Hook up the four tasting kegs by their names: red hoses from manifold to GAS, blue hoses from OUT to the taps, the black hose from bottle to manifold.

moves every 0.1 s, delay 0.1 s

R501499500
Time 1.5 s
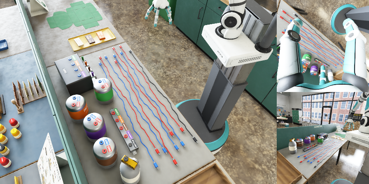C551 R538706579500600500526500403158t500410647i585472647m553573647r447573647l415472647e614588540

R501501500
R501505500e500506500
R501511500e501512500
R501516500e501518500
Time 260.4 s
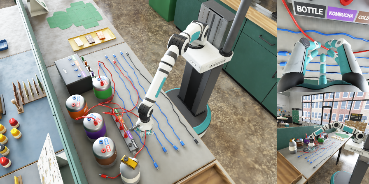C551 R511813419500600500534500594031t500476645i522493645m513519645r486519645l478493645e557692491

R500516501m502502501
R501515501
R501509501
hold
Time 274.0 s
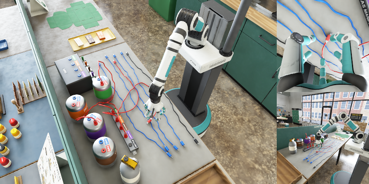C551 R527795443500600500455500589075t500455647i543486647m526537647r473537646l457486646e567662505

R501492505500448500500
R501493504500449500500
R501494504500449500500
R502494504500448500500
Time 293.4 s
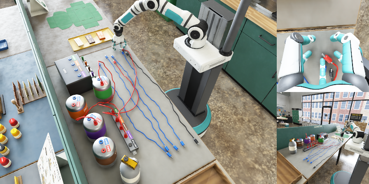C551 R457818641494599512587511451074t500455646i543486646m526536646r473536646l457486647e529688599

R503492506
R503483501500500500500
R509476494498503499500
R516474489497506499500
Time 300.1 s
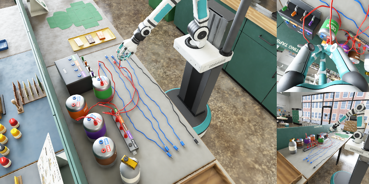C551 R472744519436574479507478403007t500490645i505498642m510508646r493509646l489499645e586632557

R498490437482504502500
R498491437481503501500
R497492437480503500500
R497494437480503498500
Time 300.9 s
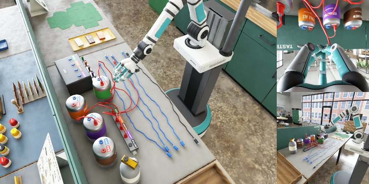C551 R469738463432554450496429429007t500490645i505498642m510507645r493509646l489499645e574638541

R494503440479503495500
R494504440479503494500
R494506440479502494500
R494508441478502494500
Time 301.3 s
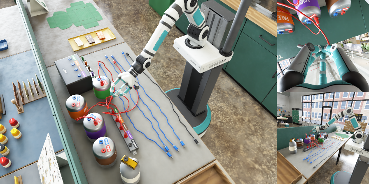C551 R467739434434543439486412454007t500490645i505498642m510507645r493509646l489499645e566647527

R493511441478502493500
R491513442477501492500
R490516443477500492500
R490518444477500493500
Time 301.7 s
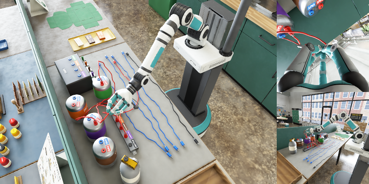C551 R464744404436526427473404490007t500490645i505498642m510507645r493509646l489499645e556667508

R489519449477500494500
R489520455478499494500
R488519464482499496500
R489517473487500498500
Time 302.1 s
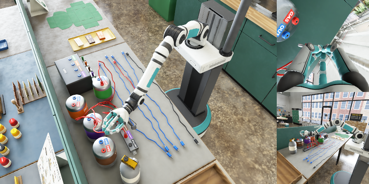C551 R460750383438509422464408518006t500490645i505498642m509507645r493509646l489499645e551687498

R492511485493500500500l525505482
hold
R497499503499500500500
Rt500518488i482506486
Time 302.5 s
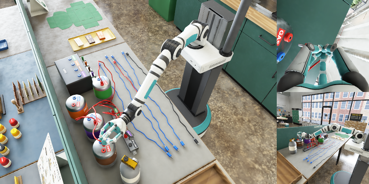C551 R457755374439500421463412528006t500490645i505498642m509507645r493509646l489499645e550703494

hold
Rr516477480
Rm482481481l524505482
hold
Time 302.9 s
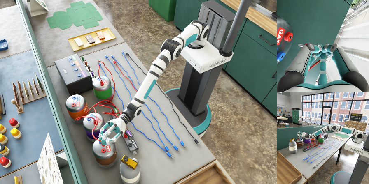C551 R457755374439500421462412529006t500490645i505498642m509507645r493509646l489499645e549703494

R500498503r516478480
R500498504i483506486
R500498503
Rt500514491i488504491m486485486r513482485l519503487
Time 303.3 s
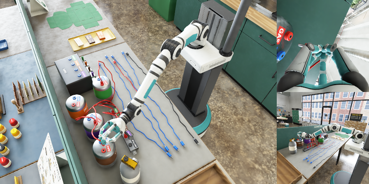C551 R456755375439500421462412529006t500490645i505498642m509507645r493509646l489499645e549703494

Rt500508496i495502497m490492493r508489492l511501494
Ri496502498m491493494r508490493l510501495
R499500499t500508496l510501494
R497503497t500500501i509498504m498502501r500501500l498497501
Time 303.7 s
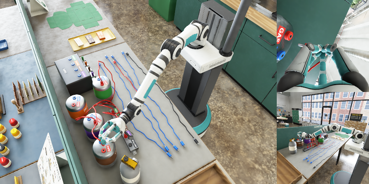C551 R456755375439500421462412529007t500489646i505498642m509507645r492509646l488499645e549703494

R498502498t500503498i502500502m495498498r504495497l505499498
Rt500507496i497501499m492493495r508491494l511500495
Ri496502498m493492494r508492494l512501494
R501498502m493493495l510501495
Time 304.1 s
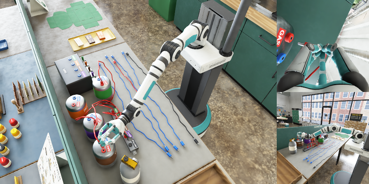C551 R455757373439500421462412529009t500488647i506498643m509509646r492509647l486498646e549706493

Ri498501499r506493495
Rt500507496i499501499m494494495
R500503499
R499508496i499501500l509501496
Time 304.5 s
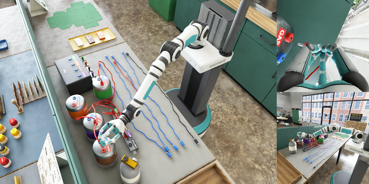C551 R455757373439500421462412529009t500488647i506498643m509509646r492509646l487498646e549706493

R499509497
R500506500
R500505502i499501499
R500505502r506494495
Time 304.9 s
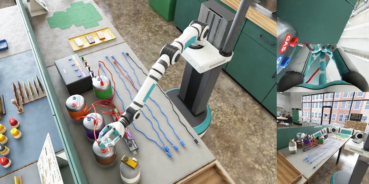C551 R455761372439500421462412529009t500487647i505498643m509509646r492509646l487498646e549712493

R502506504
R504507507
R503506505i498501499m493493495r506493495l510501495
R500506502t500509495i496501498m492492493r507491493l512501494
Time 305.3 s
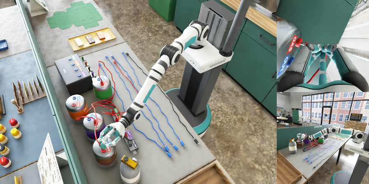C551 R456763373439500421463412529009t500488647i506498642m509509646r493509646l487498646e549713493

R501506501t500510495i494502497m490490492r509489492l514502493
R503507502t500511493i493502495m489488490r510487490l515502491
R503507504t500512493i492502495m488487490r510486490l516502491
R502507506i491502494m488486489r510485489l517502490
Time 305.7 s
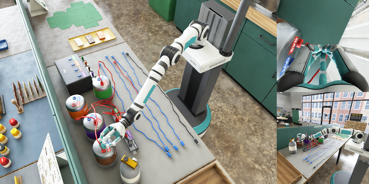C551 R456764373439499421463412530008t500490646i505499642m509510647r494510646l488499646e549714492

R499507505
R498507503i492502495l516502491
R499507502r510486490
R501506501r509486490
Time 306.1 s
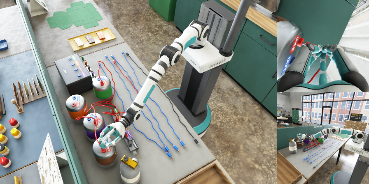C551 R455764373439499421463412530008t500490646i505499642m509510647r494510646l488499645e548714493

Rt500510494i494501496m489488491r509487491l514501492
Rt500509494r508488491
R502503502501500500500
hold
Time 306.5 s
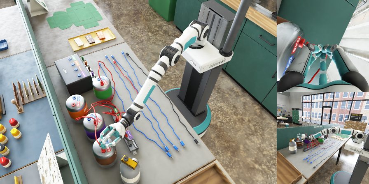C551 R455765373439499421463412529008t500490646i504499642m509510647r494510646l488499646e548715493

R501503502501500499500t500510494i493502495m489487490r509486490l515501491
R501507502506500496500t500511494i492502495m488486489r510486490l516502491
R501511502513500492500
R502516502517499490500
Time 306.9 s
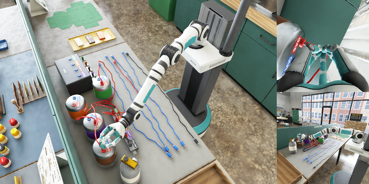C551 R455765373439505421460412525008t500490646i505499642m509510647r494510646l488500645e549713493

R502520502518499489500i493501495l515501491
R502524502517500489500t500508495i494500497m489487491r508486491l514500493
R502526502517500489500t500506496i495499498m490489492r507487492l512497494
R503528502515499490500t500504497i497498499m490490492r506487493l510495496
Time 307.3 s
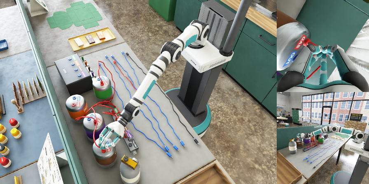C551 R456768372441530425449414505008t500493645i505502642m510511648r495513647l489505644e549708493

R502526503512499492500t500504498i498497500m491490493r505487493l509494497
R503527505509500494500t500503498m491490493r504487493l508493497
R504527507i498496500r504487494
R503520505t500502499i499496501r503487494l507492498
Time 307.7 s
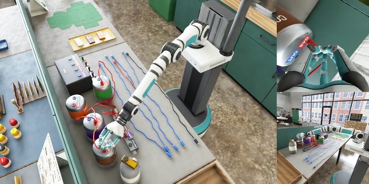C551 R456768372444541428444417496010t500493645i505503642m511513648r496515647l489507644e549709493

R501509503m491490493r503487494
R501507502
R501508501
Rm492491494l507493498
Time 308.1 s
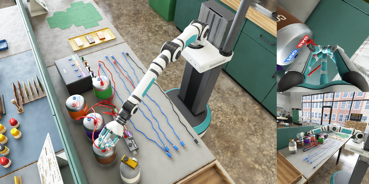C551 R455768372445543429443418494010t500491646i505502642m510512648r495514647l489505644e549707493

Ri500497501r503488495
R502509500r504489495l506495498
R502504500t500500499i503496502m494494495r502492496l503495499
R502499500t500493500i510494503m498500497r497499498l496493501
R502497500t500488501i515492505m502506499r493504499l491491502
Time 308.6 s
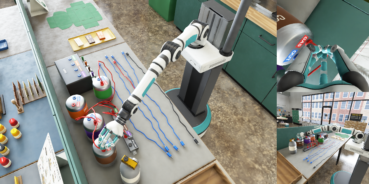C551 R455767372445544429442418494010t500491646i505501642m510511648r495514647l489505644e549707493

R503496501t500489501i516493505m503508500r492505500l490490503
R504497502m504508501r492506501l490489503
R505498504t500497500m503504501r494506501l493488502
R508498509i502500500m501501500r495506501l495491501
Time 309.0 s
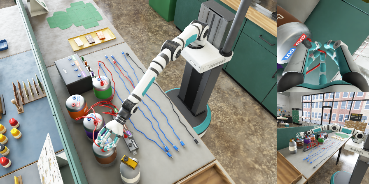C551 R456766372445545430442419494026t500478647i519493647m512517646r488515646l479498646e549705493

R511496514l498493500
R515496520r499502501
R518495525r502499500l502501500
R521494527r503498500l503504500
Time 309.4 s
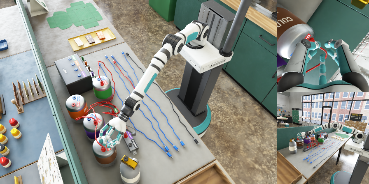C551 R460766378445545429442419493032t500478647i521493647m513518646r484521647l475488647e551693495

R520494527r503497500l503505500
R513496519
R505499508r501499500
hold
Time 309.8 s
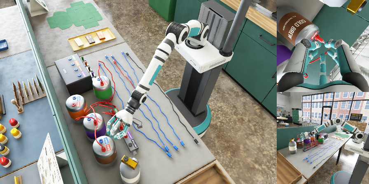C551 R468764388445545430442419494029t500478647i521493647m513518646r486519647l478492647e555679500

hold
hold
hold
R505495508t500497500i503499500m502502500r498502500l498499500
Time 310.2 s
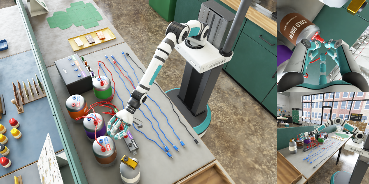C551 R468764388445545430442419493029t500478647i521493647m513518646r487518647l478493647e555679500

R510492515502499500500t500494500i506498500m504505500r496505500l494498500
R514486525507497502500t500491500i509497500m506508500r494508500l491497500
R517482534512495504500t500489500i511496500m506509500r493509500l489497500
R516477545515494506500t500488500i511496500m507510500r493510500l489496500
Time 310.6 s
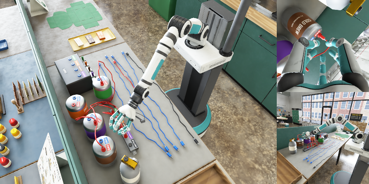C551 R473760396446549431444418486042t500471647i527491646m517523646r483523647l473491647e557671503

R513475554517493507500t500488500i512496500m507510500r493510500l488496500
R508477559518493507500t500490500i511497500m507509500r494509500l489497500
R504479561518493506500
R501482561518493506500l496499500
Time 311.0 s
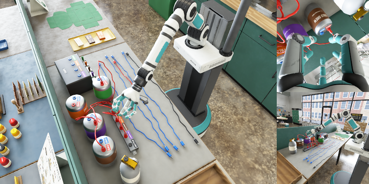C551 R478751419447560440455420460069t500457647i540487647m525534646r475534647l460487647e564654517

R498484563517494506500
R495487564517495505500
R493489565517495505500
R492492565516494504500
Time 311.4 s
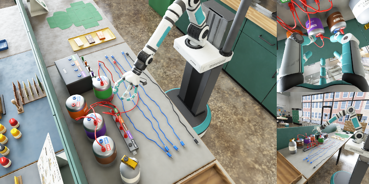C551 R477745446447569451467430437074t500455647i543486647m527536646r474536647l457486647e571642532

R491495565516494503500
R490498564516495502500
R490500564516495501500
R490503564516495500500
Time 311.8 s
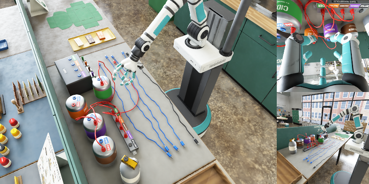C551 R474744474447577464476446419074t500455647i543486647m527536646r474536647l457486647e575637543

R490506564515495499500
R489509564515495497500
R489512563514495496500
R489515562514494495500
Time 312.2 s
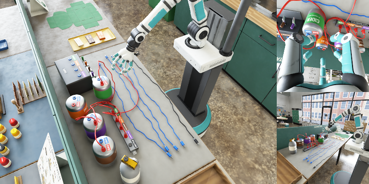C551 R470748502452585478482466408074t500455647i543486647m527536646r474536647l457486647e576636550

R489517561513494494500
R489520560512494493500
R489522559511494493500
R489525557510493492500
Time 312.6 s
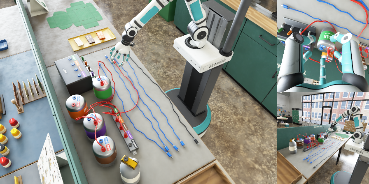C551 R465756529462592490490485402074t500455647i543486647m527536646r474536647l457486647e570637554

R489527556509492491500
R489531554508492490500
R490534552507491490500
R491537550506490490500
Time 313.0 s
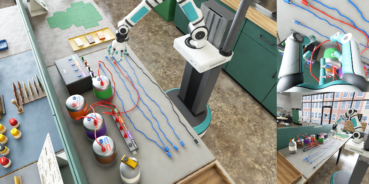C551 R460770553476597498501498400074t500455647i543486647m527536646r474536647l457486647e557644559

R491539548504490490500
R491542543503489490500
R493543537502488490500
R495539526501490492500
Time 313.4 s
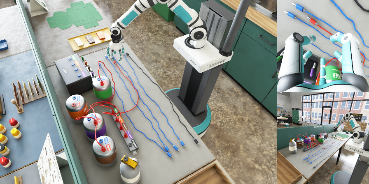C551 R456788573493600500518502402074t500455647i543486647m527536646r474536647l457486647e540657566

R497532516500492495500
R500521508500495498500
R501511503
R501503501
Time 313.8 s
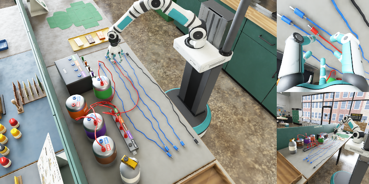C551 R455801580500600500528500404074t500455647i543486647m527536646r474536647l457486647e530669571

R501500500
hold
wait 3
R502499498
hold
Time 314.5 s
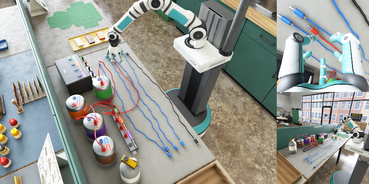C551 R455801580500600500528500404074t500455647i543486647m527536646r474536647l457486647e530669571

hold
hold
R504505496493504498500
R508512493486507496500
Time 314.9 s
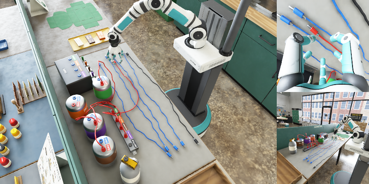C551 R456802578501600496526496403074t500455647i543486647m527536646r474536647l457486647e530670572

R509517493483508496500
R508518492483508496500
R506518494487507497500
R504517496492504498500
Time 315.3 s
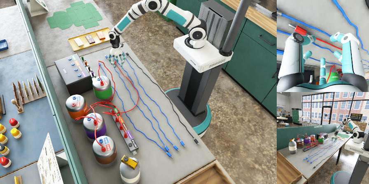C551 R459810575505597474515474405074t500455647i543486647m527536646r474536647l457486647e527676577

R503513498
R502510499499501500500
R501506500
R502504500
